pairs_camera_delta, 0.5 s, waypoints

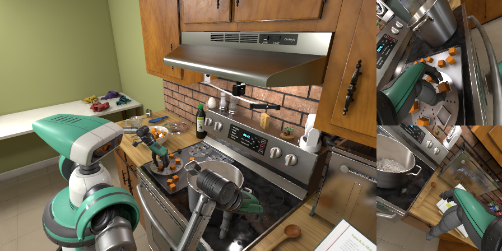R 139 269 598, 3 91 42, 82 -26 51, 96, tips 15 -12 123, 21 106 124, 4 106 125, -13 107 122, -28 104 102. L -158 230 1235, 3 91 42, -91 -15 39, 28, tips 14 -25 124, 23 -68 125, 7 -68 125, -10 -43 56, -22 -42 51. Base. Camera 784, -3 -91 -42

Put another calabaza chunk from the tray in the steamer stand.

R: position x=+0 y=+0 z=+0 | L: position x=+27 y=+10 z=-48 rotation rx=-1.0 ry=-30.5 rz=-13.9 grip=+8 thumb thumb_x=+1 thumb_y=+3 thumb_z=+0 index index_x=+0 index_y=-4 index_z=+0 middle middle_x=+0 middle_y=-5 middle_z=+0 ring ring_x=+0 ring_y=+3 ring_z=+9 little little_x=+1 little_y=+2 little_z=+8
